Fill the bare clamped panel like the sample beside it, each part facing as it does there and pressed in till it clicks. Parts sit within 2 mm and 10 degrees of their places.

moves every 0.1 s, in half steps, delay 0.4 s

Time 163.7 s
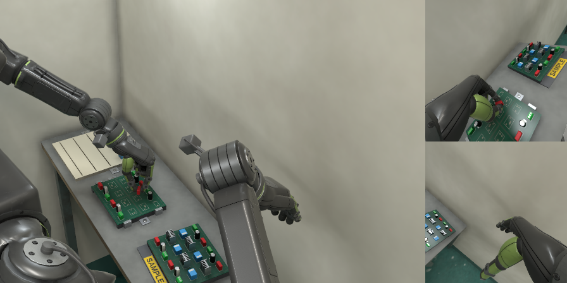C536 R530656405500600500573500568096t515488623i521606624m504606625r487607622l472604602e526642321 L467716495502598479401499486000t515463624i517445625m507455563r490458556l478459551e375635510

L515524501501474498500
L504516500501488498500
L498508499
L498502499
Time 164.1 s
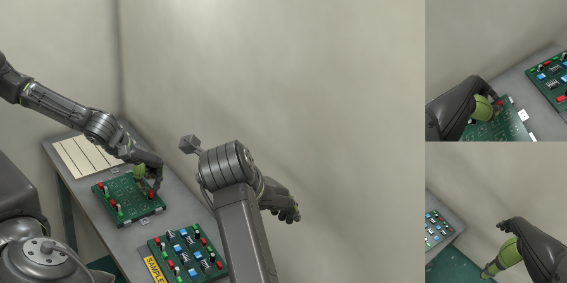C536 R530656405500600500573500568096t515488623i521606624m504606625r487607622l472604602e526642321 L475718495510598482416499445000t515463624i517445625m507455563r490458556l478459551e378649508

hold
hold
L498502499501502498500
L498506499502504496500
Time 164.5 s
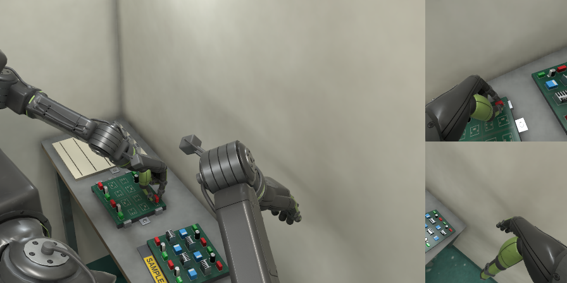C536 R530656405500600500573500568096t515488623i521606624m504606625r487607622l472604602e526642321 L477722495513598484424500435000t515463624i517445625m507455563r490458556l478459551e380654507

L498506499
L497502501
L499500502
hold
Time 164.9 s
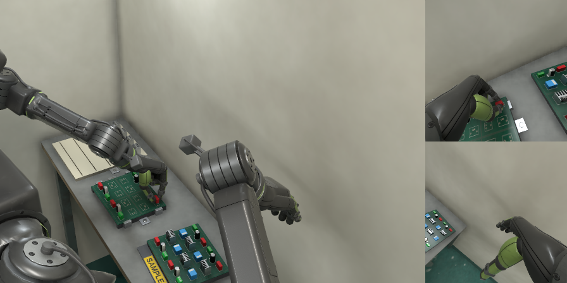C536 R530656405500600500573500568096t515488623i521606624m504606625r487607622l472604602e526642321 L477723495514598484423500436000t515463624i517445625m507455563r490458556l478459551e380654507

L499498497
L500498496
L497498496
L494498499
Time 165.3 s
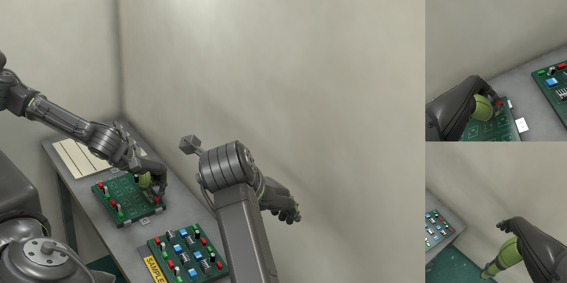C536 R530656405500600500573500568096t515488623i521606624m504606625r487607622l472604602e526642321 L477724495514598485423501437000t516463624i517445625m507455563r490458556l478459551e380655507

L496500500
L500500500
L500500500
hold
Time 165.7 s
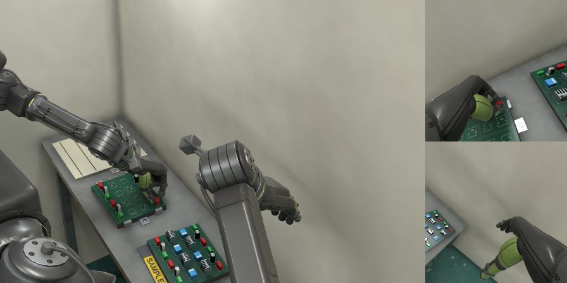C536 R530656405500600500573500568096t515488623i521606624m504606625r487607622l472604602e526642321 L477724495514598485423501437000t516463624i517445625m507455563r490458556l478459551e380655507

hold
L498506499t503482493i503518492m500500501l500500501
L499516497t505471486i506528484r500500501
L499520497t505467484i506531482
L499524497t505467483r500499500l500500499
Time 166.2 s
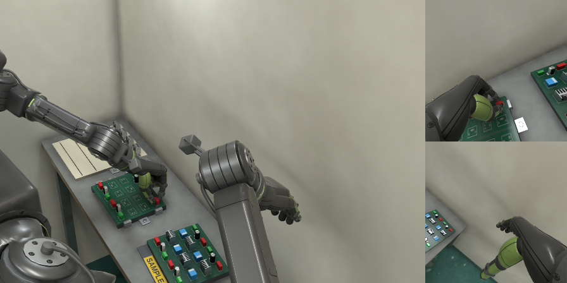C536 R530656405500600500573500568096t515488623i521606624m504606625r487607622l472604602e526642321 L477724495514598485423501437000t516463624i517445625m507455563r490458556l478459551e380655507

L499524497m500500499r500499499
L499522497t504467483
L498514499t504468484
L497504501
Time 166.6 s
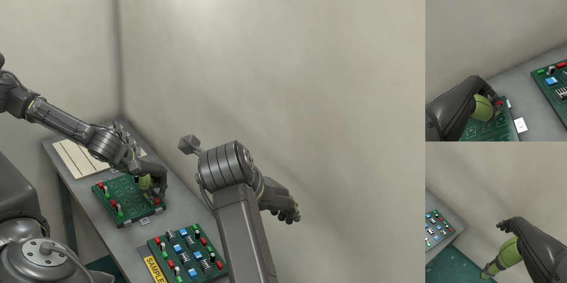C536 R530656404500600500573500568096t515488623i521606624m504606625r487607622l472604602e526642321 L477725495515598485423502437000t515463623i517447624m507455563r490458557l478459552e380656506

L497498501
L497494501
L497494501
hold
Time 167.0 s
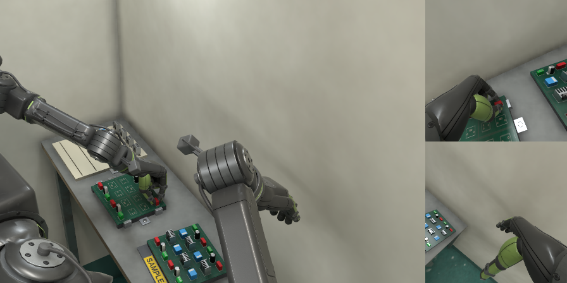C536 R530656404500600500573500568096t515488623i521606624m504606625r487607622l472604602e526642321 L477725495515598485422502437000t515463623i516446624m507455563r490457556l478459551e380656506

L498494499
hold
Lt503475489i505524488
Lt501491497i502509497
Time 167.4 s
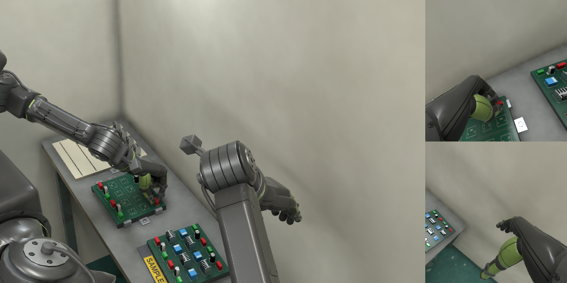C536 R530657405500600500573500568096t515488623i521606624m504606625r487607622l472604602e526642321 L477725495514598484422501437000t515463623i516446624m507455563r490457556l478459551e380656507

Lt500501500i500499500
Lt500503500i500497500
hold
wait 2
L497492501
